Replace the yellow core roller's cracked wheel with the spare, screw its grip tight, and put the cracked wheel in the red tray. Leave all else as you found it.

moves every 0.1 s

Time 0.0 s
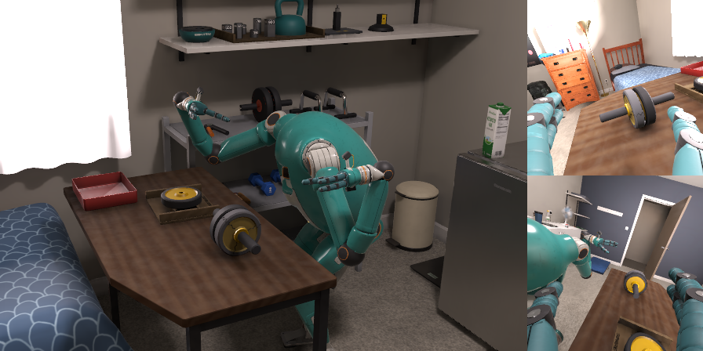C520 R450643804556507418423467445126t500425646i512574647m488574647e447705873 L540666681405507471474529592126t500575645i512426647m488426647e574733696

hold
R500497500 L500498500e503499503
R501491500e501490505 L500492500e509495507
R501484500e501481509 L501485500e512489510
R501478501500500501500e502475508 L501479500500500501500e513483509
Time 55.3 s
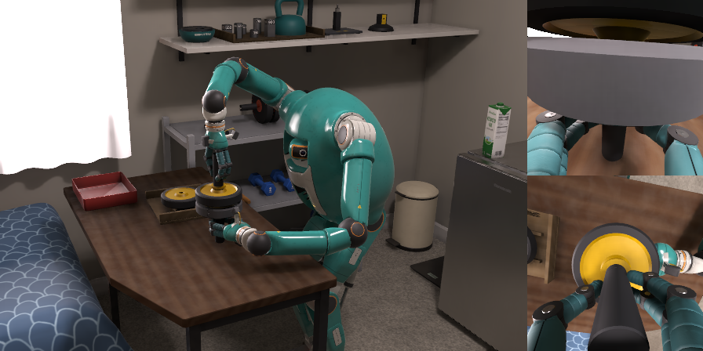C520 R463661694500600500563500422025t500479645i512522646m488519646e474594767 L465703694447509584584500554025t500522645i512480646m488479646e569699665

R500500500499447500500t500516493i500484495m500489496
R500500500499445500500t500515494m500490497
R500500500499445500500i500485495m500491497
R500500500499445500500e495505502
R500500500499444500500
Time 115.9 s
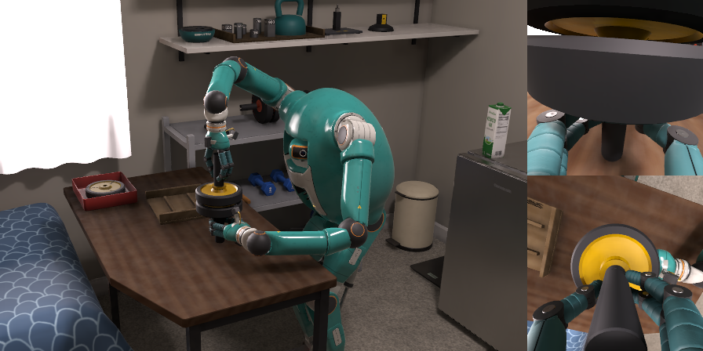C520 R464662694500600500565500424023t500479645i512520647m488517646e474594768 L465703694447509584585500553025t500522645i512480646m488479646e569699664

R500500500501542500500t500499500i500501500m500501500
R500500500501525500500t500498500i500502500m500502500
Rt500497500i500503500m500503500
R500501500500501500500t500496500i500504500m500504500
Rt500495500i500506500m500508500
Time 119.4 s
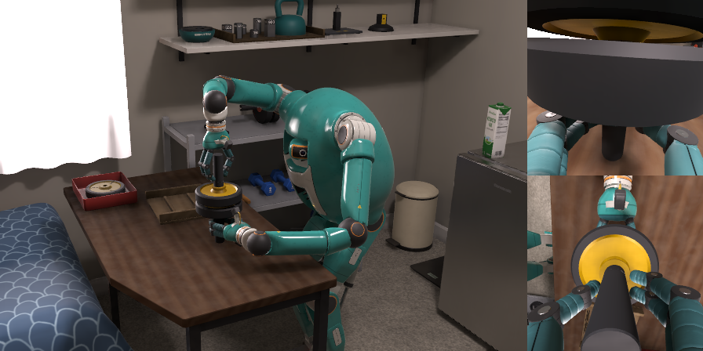C520 R464662694500600500427500432031t500476645i512524646m488524647e463610768 L465703694446509584584500554025t500522645i512480646m488479646e569699665

R500500500500452500500t500511497i500491498m500492498
R500500500500461500500t500498500i500495500m500495500
R500500499500483500500i500496500m500496500
R500500500500511500500t500504499i500499500m500499500e501496500
R500501500500534500500t500516495i500493498m500493497
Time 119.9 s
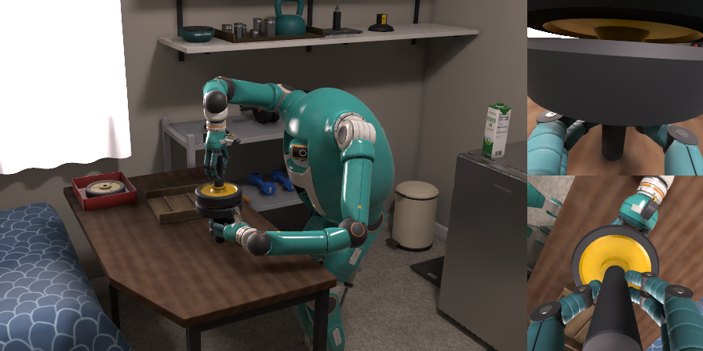C520 R464662694500600500449500414026t500477645i512520646m488519646e463611768 L465703694446509584584500554025t500522645i512480646m488479646e569699665

R499500500500547500500t500525490i500487495m500486494
R500500500501553500500t500521492
R500500500501556500500t500521491i500484494m500484494
R500500499501556501500t500522491i500483494m500483494
R499500500501556501500t500522490
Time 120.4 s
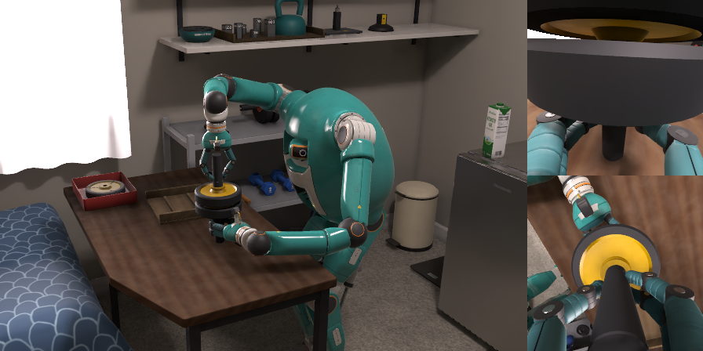C520 R464662694499600501400499497022t500480645i512520646m488518646e464609768 L465703693447509584584500554025t500522645i512479647m488479646e569699665

R499500500501556500500t500523490i500482494e503493500
R499500500500556500500m500483494
R500500500500556501500i500482493
R500500500501555500500
R500500500501555500500
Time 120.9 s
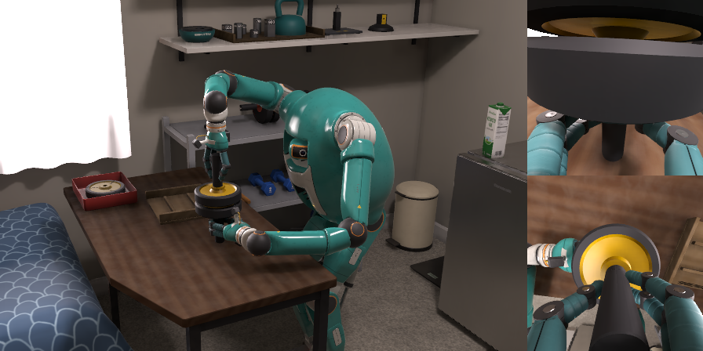C520 R464662694500600500447500585022t500480645i512520646m488518646e465606768 L465703694447509584584500554025t500522645i512479647m488479646e569699665

R499500500501556501500
R500500500501556501500e505491500
R500500500501556500500
R500500500500556500500
R499500500500555500500
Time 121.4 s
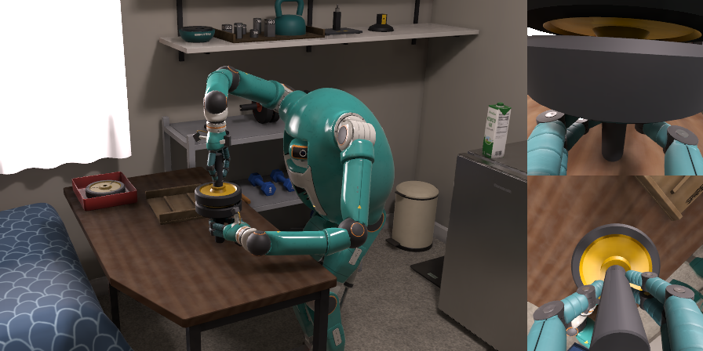C520 R464662694500600500538500592022t500480644i512520646m488518646e468602768 L465703694447509584584500554025t500522645i512479647m488479646e569699664

R499500500501555500500
R500500500501556500500
R501500500501555500500e508490498
R500500500501555500500
R500500500501555501500
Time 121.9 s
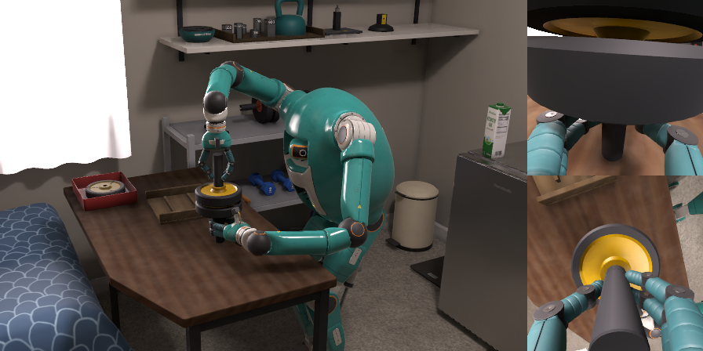C520 R464662694500600500600500504022t500480644i512520646m488518646e471598768 L465703694447509584584500554025t500522645i512479647m488479646e569699665

R500500500501555501500
R500500500501556500500
R500500500500556500500t500521491i500483494m500485495
R500500500500551500500t500510497i500492498m500492498
R500500500501546500500t500499500i500500501m500500501
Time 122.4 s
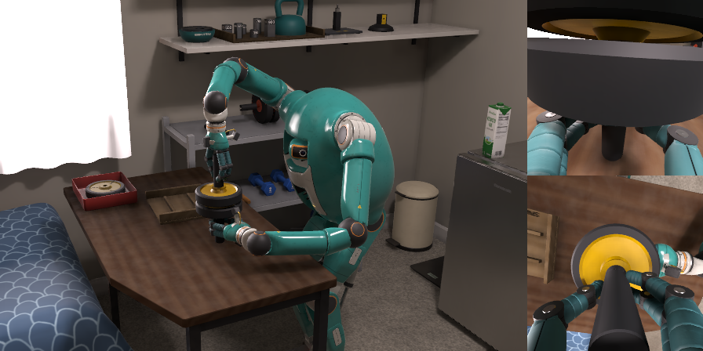C520 R464662694500600500557500418023t500480645i512521646m488519646e474594767 L465703694447509584584500554025t500522645i512479647m488479646e569699665

R500500500501532500500t500498500i500502500m500501500
R500500500500514500500t500497500i500503500m500503500
R500501500500503500500t500497499i500504499m500504499
Rt500496500i500505500m500506500
hold
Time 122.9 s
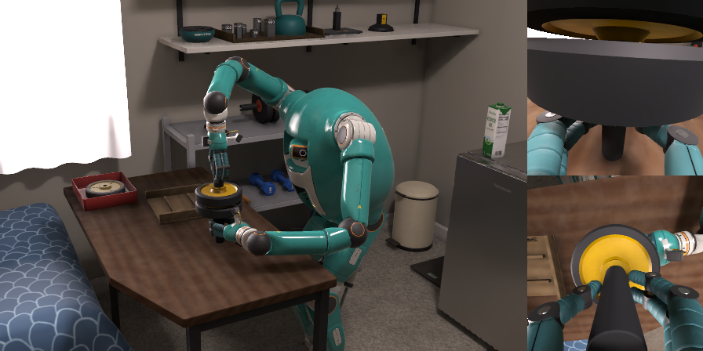C520 R464662694500600501539501408033t500475645i512525646m488524646e476593766 L465703694447509584584500554025t500522645i512479647m488479646e569699665

R500500500500495500500t500497501i500502500
R500500500500479500500m500502500 Li500521492
R499500500500463500500
R499500500499453500500
R500500500499447499500
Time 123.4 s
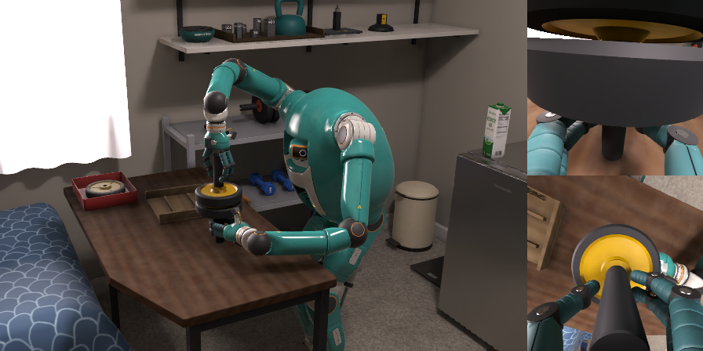C520 R464662694500600500584501445037t500472645i512527646m488527646e473595767 L465703694447509584584500554025t500522645i512479647m488479646e569699665

R500500500500445499500e495506502
R500500500499445500500
R501500499499444500500
R500500500500444500500
R500500500500445500500
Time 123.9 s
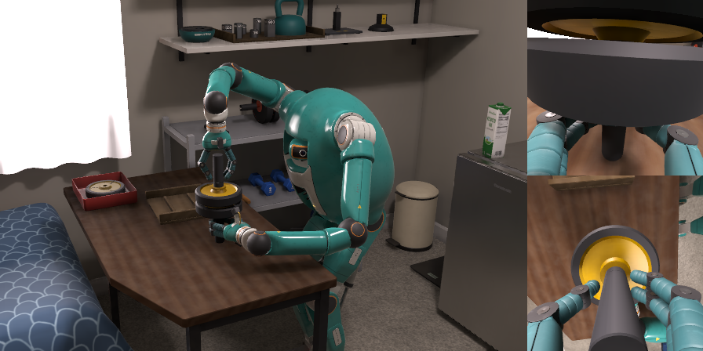C520 R464662694500600501594500535037t500472645i512527646m488527646e470599768 L465703694447509584584500554025t500522645i512479647m488479646e569699665

R499500500499445500500
R500500500499444499500
R500501500500444499500
R500500500499444500500
R500500500499445500500e497503502
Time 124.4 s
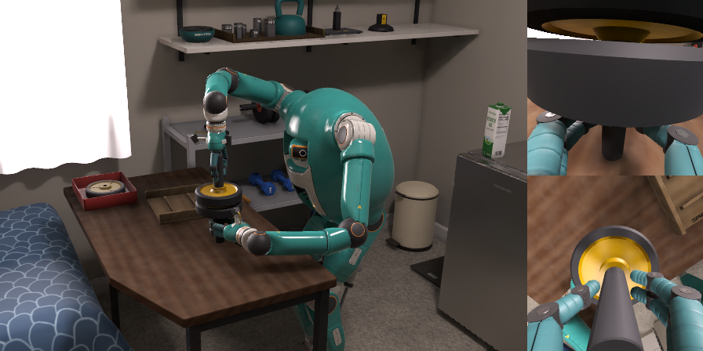C520 R464662694500600500507500600037t500472645i512527646m488527646e467603768 L465703694447509584584500554025t500522645i512479647m488479646e569699665

R500500500499445500500
R500500499500445500500
R499501500500444500500
R500500500499444499500
R500500500499444499500
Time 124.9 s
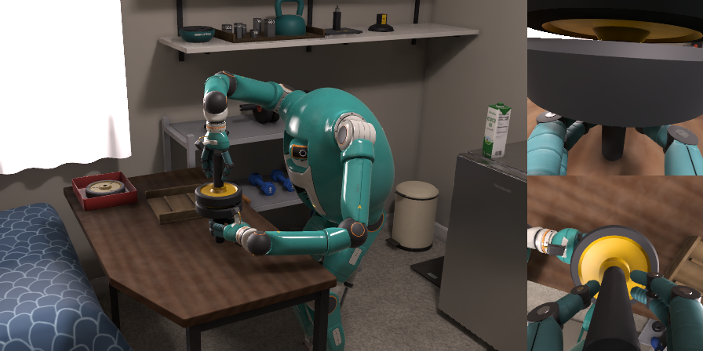C520 R464662694500600500417500556037t500472645i512527646m488527646e465607768 L465703694447509584584500554025t500522645i512479647m488479646e569699665

R500500500499445500500
R500500500499445500500
R500500500500445500500e499504501
R500500500500445500500
R500500500499444500500t500506500i500495500m500495500
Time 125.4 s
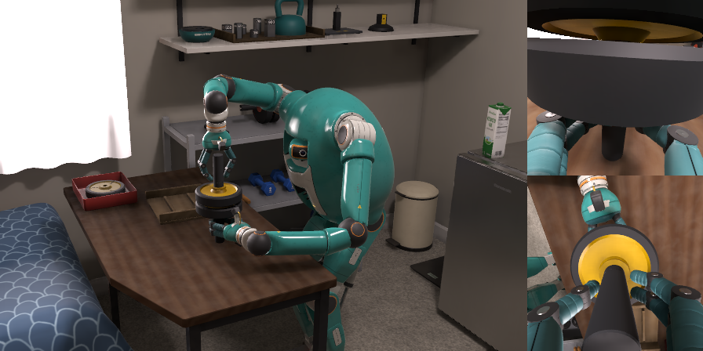C520 R464662694499600501410500457037t500473645i512526646m488527646e464609768 L465703694447509584584500554025t500522645i512479647m488479646e569699665

R500501500499444499500t500503500i500499500m500499500
R499501500500447500500t500508498i500494499m500494499
R500500499500456500500t500516494i500488496m500488496
R500500499500472500500t500524490i500481494m500481494
R500500500500500500500i500483494
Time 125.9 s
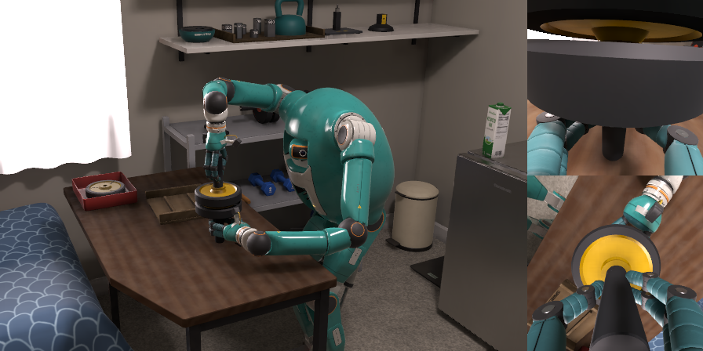C520 R464662694499600501462500407023t500480644i512520645m488519645e463612768 L465703693446509584584500554025t500522645i512479647m488479646e569699665

R500500500500525500500t500522490i500482494m500484495e501495501
R500500500500543500500
R500500500501552500500
R500500500501555500500
R499500500501555500500
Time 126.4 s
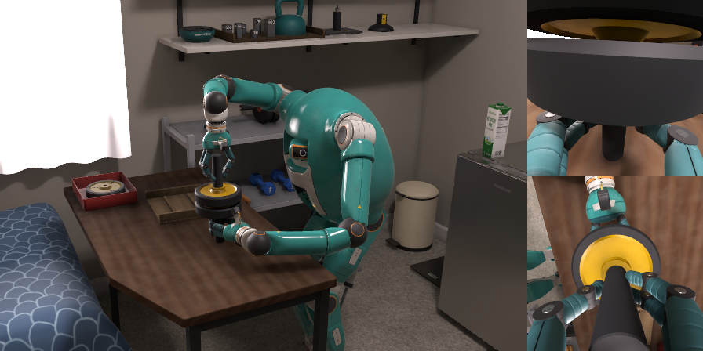C520 R464662694500600501405500468022t500480644i512520645m488519645e464610768 L465703694447509584584500554025t500522645i512479647m488479646e569699665

R499500500500556500500
R499500500500556501500
R500500500501555501500e504491501
R500500500501555500500
R500500500501556500500
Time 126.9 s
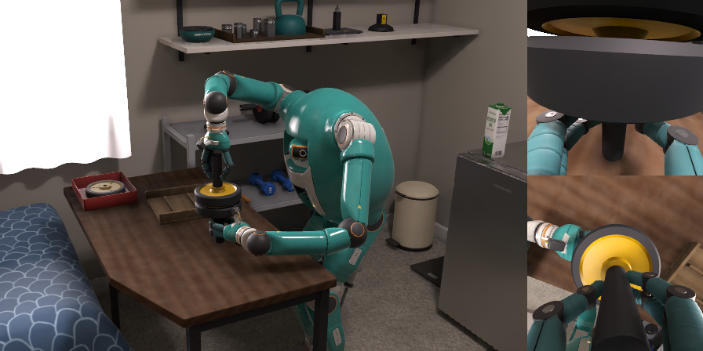C520 R464662694499600501418499558022t500480644i512520645m488519645e465606768 L465703694447509584584500554025t500522645i512479647m488479646e569699664

R499500500501556500500
R500500500500555500500
R500500500500555500500
R500500500501556501500
R500500499501556501500
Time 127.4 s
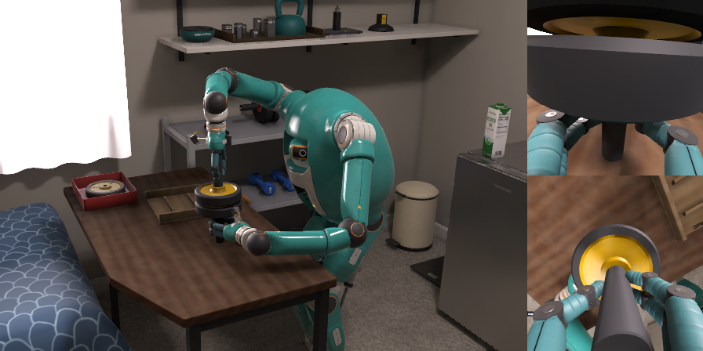C520 R464662694499600500509500600022t500481644i512520645m488519645e467603768 L465703694447509584584500554025t500522645i512479647m488479646e569699665

R500500500501555500500e505491499
R499500500501555500500
R500500500501555500500
R500500500501556500500
R500500500500556501500
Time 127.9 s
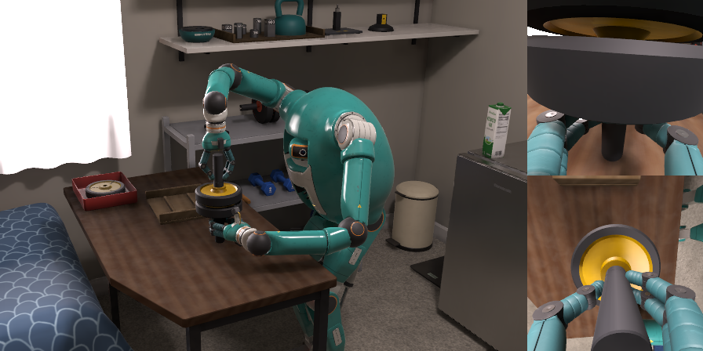C520 R464662694500600501595500532022t500481644i512520645m488519645e469600768 L465703694447509584584500554025t500522645i512479647m488479646e569699665

R500500500500555501500
R500500500501555500500
R500500500501556500500e510491497
R500500500501556500500
R500500500501554501500t500514495i500488497m500489497
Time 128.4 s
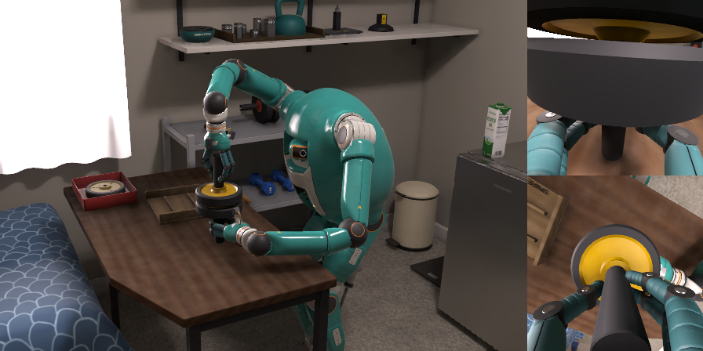C520 R464662694500600501576500435022t500481644i512520645m488519645e473595767 L465703694447509584584500554025t500522645i512479647m488479646e569699664

R499500500501549501500t500503499i500497499m500497499
R500500500500539500500t500499500i500501500m500501500
R500500500500521500500t500498500i500502500m500502500
Rt500497500i500504500m500504500
R500500500500501500500 Lt500477490
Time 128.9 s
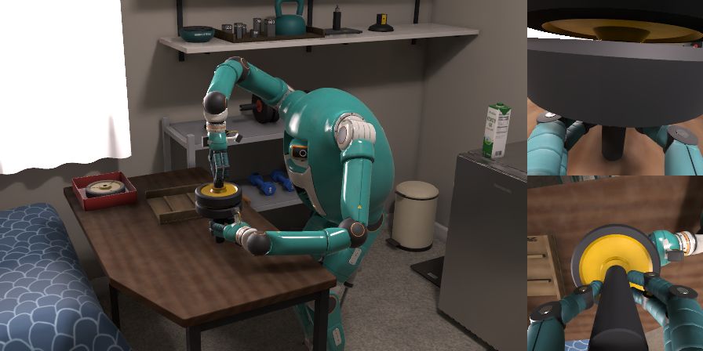C520 R464662694500600501539501408029t500477644i512523646m488522646e476593766 L465703694447509584584500554025t500522645i512479647m488479646e569699664

hold
Rt500498500m500502500
R500501500500495500500t500498500i500502500m500502500
R500501500500479500500t500497501i500502501m500502501
R500500500500464500500m500502501
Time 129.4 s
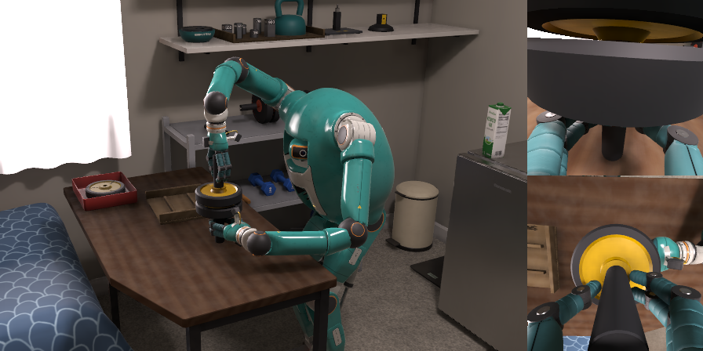C520 R464662694500600501557501418035t500474645i512526646m488525646e475594767 L465703694447509584584500554025t500522645i512479647m488479646e569699664

R500500500500454500500t500498501m500502501
R499500499499448500500
R500500500499447499500
R500500500500446499500
R500500500500446500500
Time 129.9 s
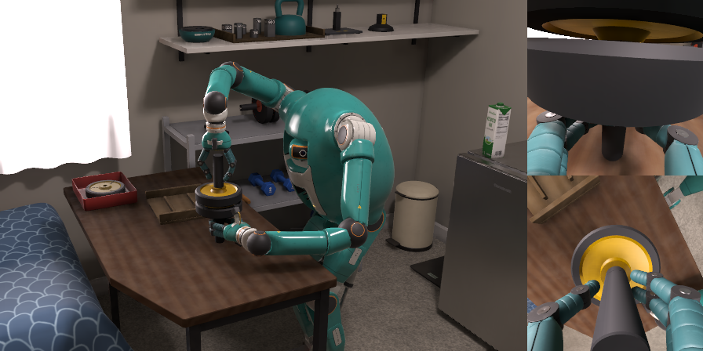C520 R464662694500600501600500501037t500472646i512527647m488527647e471598767 L465703694447509584584500554025t500522645i512479647m488479646e569699664

R500500500499447500500e496504500
R500500500499446500500
R500500500499446500500
R500500500500446500500
R500501500500446500500
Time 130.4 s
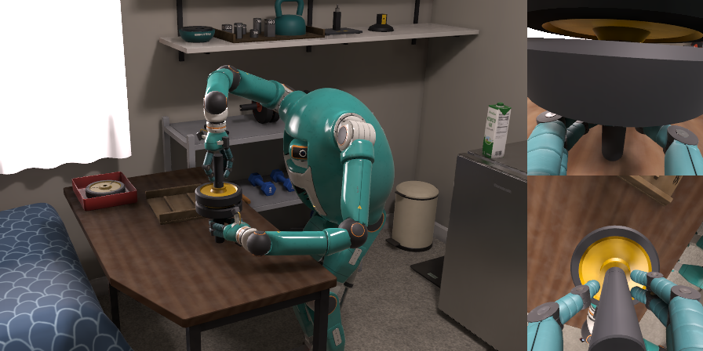C520 R464662694499600501552500585037t500472646i512527647m488527647e468601768 L465703694447509584584500554025t500522645i512479647m488479646e569699664

R500501500499446499500
R499500500499446499500
R499500500499446500500
R500500499499446500500e499503499
R500500500500446500500
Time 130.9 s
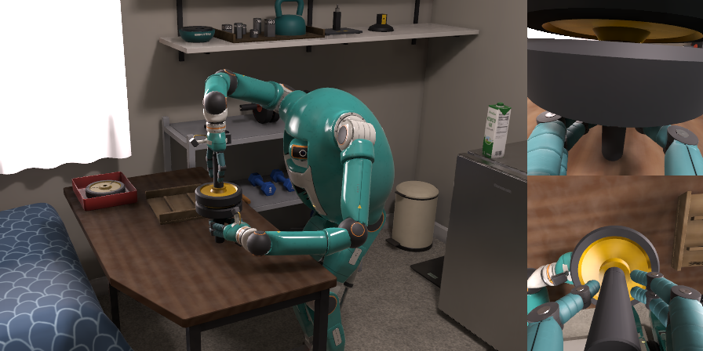C520 R464662694500600500455500589037t500472646i512527647m488527647e466605768 L465703694447509584584500554025t500522645i512479647m488479646e569699664

R500500500500446500500
R500502500500446499500
R500500500499446500500
R500500500499447500500
R500500500499446499500t500506500i500494500m500494500
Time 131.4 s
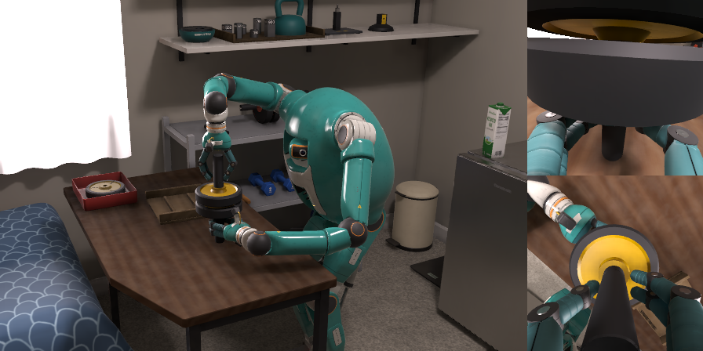C520 R464662694499600501402499519037t500472646i512527647m488527647e464608768 L465703694447509584584500554025t500522645i512479647m488479646e569699665

R500500500499446499500m500495500
R500500500499449500500t500508498i500494499m500494499
R500500500500458500500t500516494i500489496m500489496
R500500500500472500500t500523489i500483493m500483493
R500500499500499500500
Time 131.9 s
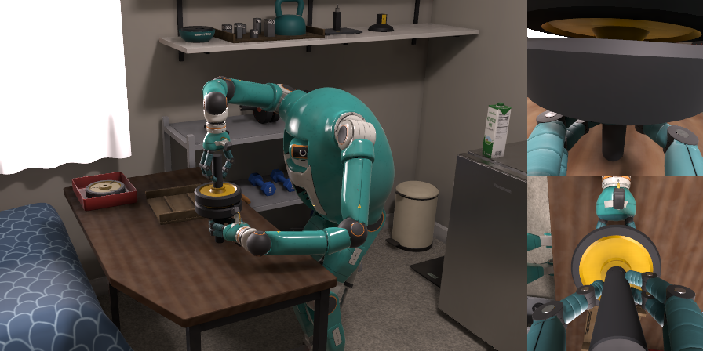C520 R464663694500600500419500442023t500480644i512520645m488520645e463611768 L465703694446509584584500554025t500522645i512479647m488479646e569699665

R499499500500524500500t500522490i500482494m500482494
R500499500500540500500t500522491e502492500
R500499500501549501500
R500499500501552500500
R500499500500553500500
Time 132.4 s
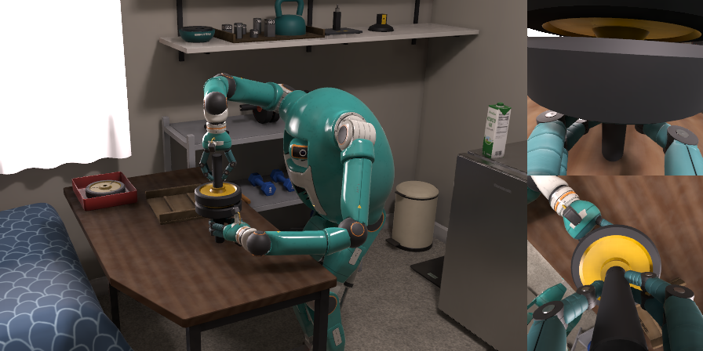C520 R464663694500600500402500519022t500480644i512519646m488520646e464608768 L465703694447509584584500554025t500522645i512479647m488479646e569699665

R499499500500553500500
R500500500501553500500
R500500500501553500500
R500500500501553501500
R500500500501553501500
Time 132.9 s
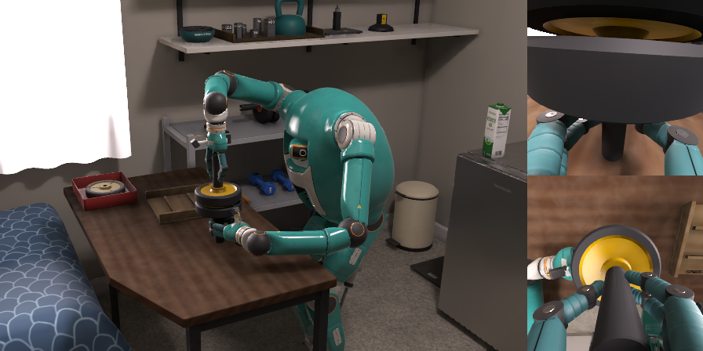C520 R464663694500600500454499589022t500480644i512519646m488520646e465606768 L465703694447509584584500554025t500522645i512479647m488479646e569699665

R500500500501552500500e505491500
R500500500501553500500
R499499500501550500500
R499500500500542500500
R500500500500533501500
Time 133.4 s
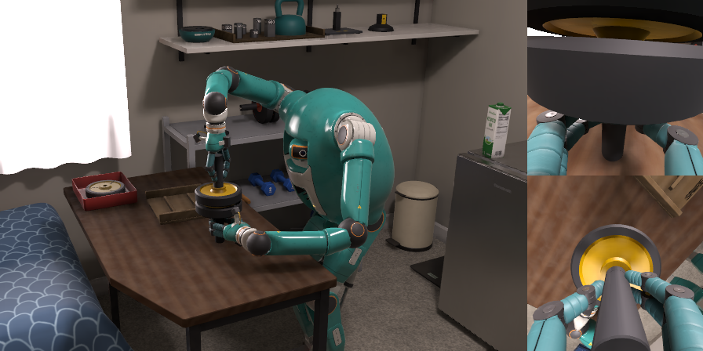C520 R463663694500600500548500588022t500480644i512519646m488520646e467602768 L465703694447509584584500554025t500522645i512479647m488479646e569699664

R500502501501525501500
R501504500501518500500
R500504500500509500500
R500504500500502500500
hold
hold
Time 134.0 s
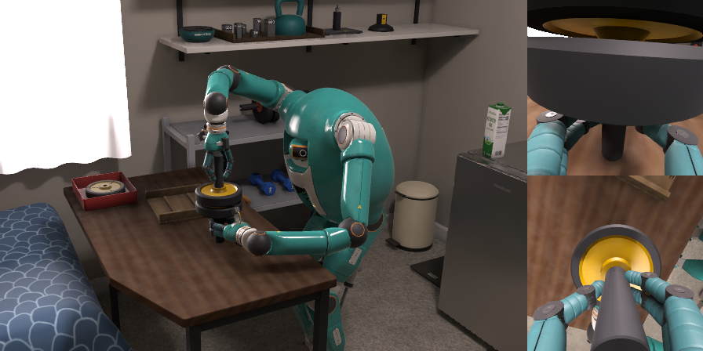C520 R464663694499600500566500575022t500480644i512519646m488520646e468601768 L465703694447509584584500554025t500522645i512479647m488479646e569699665

R500504500501507500500
R499504500501515500500 Lt500477491i500522491
R500504500500518500500
R500504500500518500500
R500504501501518500500
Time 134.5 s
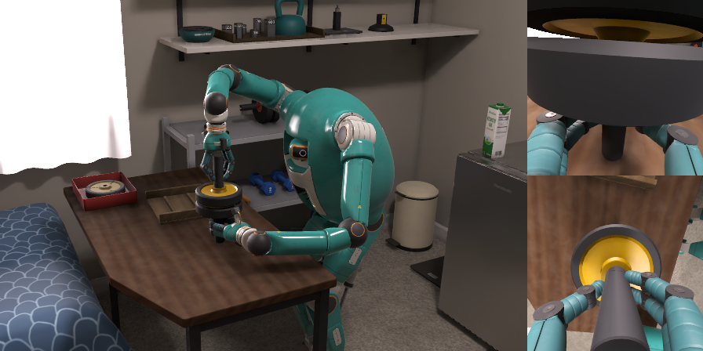C520 R464663694499600500583501556022t500480644i512519646m488520646e469600768 L465703694447509584584500554025t500522645i512480646m488479646e569699664

R500504501501518500500
R500504500500518500500
R500504500500518500500
R500504500501518500500
R500504500501518500500
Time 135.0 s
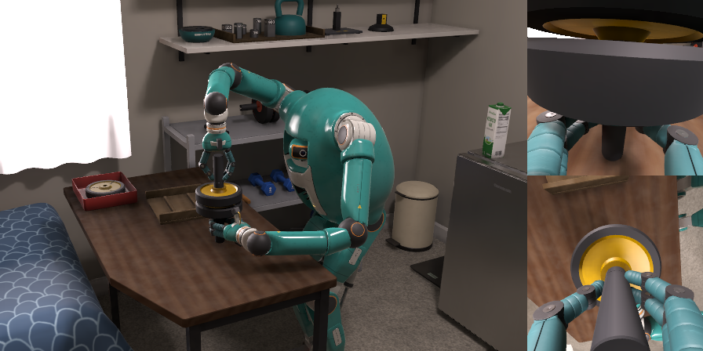C520 R464663694499600500596501528022t500480644i512519646m488520646e470599768 L465703694447509584584500554025t500522645i512480646m488479646e569699664

R500504500501516500500
R500504500500513500500
R500504500500511500500
R499504500501511500500
R500504500501511500500
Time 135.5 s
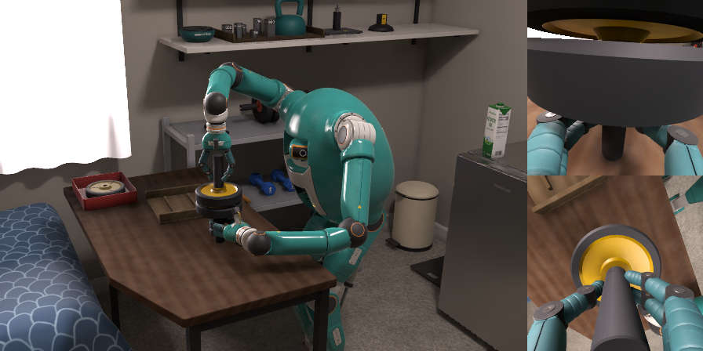C520 R464663694499600500600501500022t500480644i512519646m488520646e470599767 L465703694447509584584500553025t500522645i512480646m488479646e569699664

R500504500500511500500
R500504500500509500500
R500504500501506500500
R500504500501504500500
R500504500500504500500
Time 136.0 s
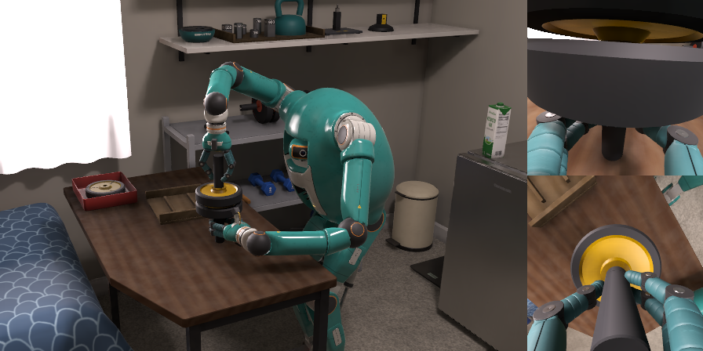C520 R464663694499600501599501486022t500480644i512519646m488520646e471598767 L465703694447509584585500553025t500522645i512480646m488479646e569699664

R499504500500504500500
R499504500500504500500
R500504500500504500500
R500504500501504500500
R500504500501504500500
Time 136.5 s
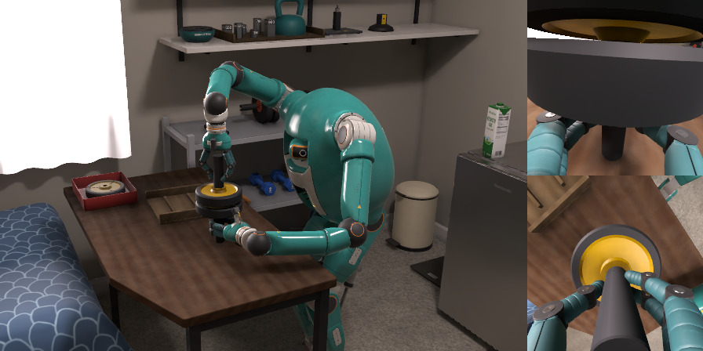C520 R464663694499600500598501479022t500481644i512519646m488520646e471598767 L465703694447509584585500553025t500522645i512479646m488479646e569699664

R500504500500505500500
R500504500500505500500
R500504500500504500500
R500504500500504500500
R500504500501504500500
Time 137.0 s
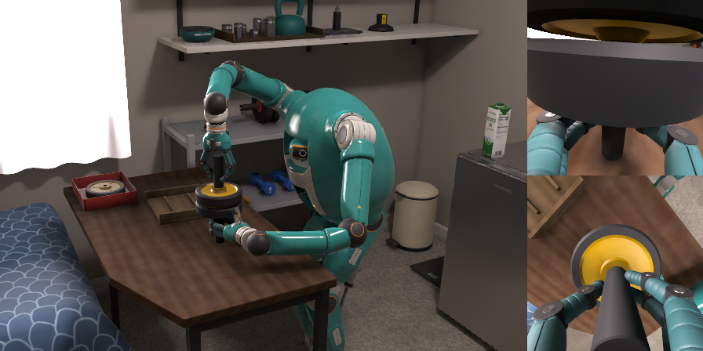C520 R464663694499600500596501472022t500481644i512519646m488520646e471597768 L465703694447509584585500553025t500522645i512479647m488479646e569699664

R500504500501504500500
R500504500500504500500
R500500500500500500500 L500500500500500500500
hold
hold
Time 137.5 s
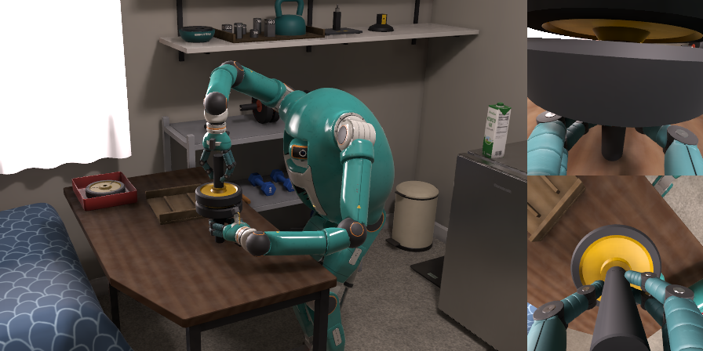C520 R464663694499600501595501470022t500480644i512519646m488520646e471597767 L465703694448509585585500552025t500521645i512479647m488479646e568699664

hold
hold
R500501500500504500500
R500501500500507500500
R500501500500509500500
R499501500500510500500
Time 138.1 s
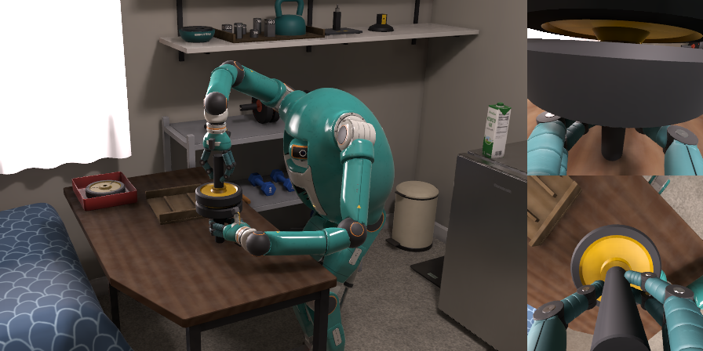C520 R464663694499600500593501463022t500480644i512519646m488520646e471597767 L466703694448509585585500552025t500521645i512479647m488479647e568699664

R499501500500510500500
R500501499500509500500 Lt500479492i500523490m500521491
Rt500521491i500483493m500481493
R500501500
hold
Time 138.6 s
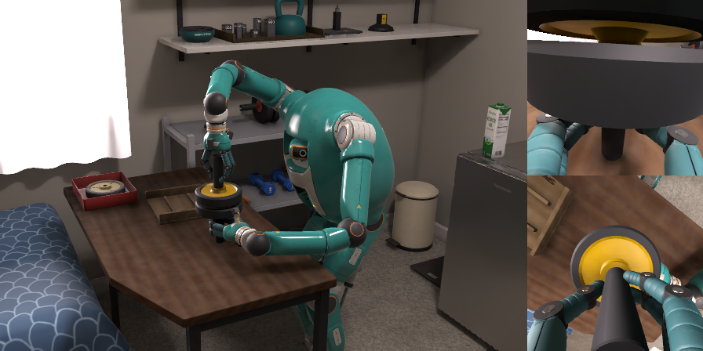C520 R464663694500600500588501453022t500480644i512518645m488520646e472597767 L466703693448509585585500552025t500521644i512479647m488478647e568699664

hold
L500500499t500484494i500518493m500516494
L502500497t500494498i500506498m500506498
L507499489t500501500i500499500m500499500
R500500500 L513498480t500502500i500498500m500498500e508501500
R500498500 L520497470t500503500i500497500m500496500e509502501
